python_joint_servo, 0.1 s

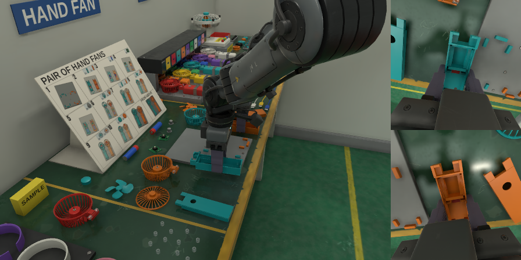R joints -27 25 -44 89 4 -53 44, 87 -165 18, 0 0 -100, 4 -100 0, 40. L joints -27 21 -48 93 13 -59 44, 95 104 47, 1 -2 -100, 8 -100 2, 40. Torso joints 718. Base. Camera -68 736 524, 29 -81 -50, -94 -33 -2
right.servo_j([-0.474, 0.444, -0.767, 1.560, 0.069, -0.925, 0.768])
right.gripper.move(0.040)
left.servo_j([-0.464, 0.361, -0.842, 1.626, 0.230, -1.029, 0.767])
left.gripper.move(0.040)
torso.move(0.718)
base.move(0.000, 0.000, 0.000)

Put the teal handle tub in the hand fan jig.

right.gripper.move(0.034)
left.servo_j([-0.443, 0.339, -0.868, 1.625, 0.235, -1.033, 0.749])
left.gripper.move(0.034)
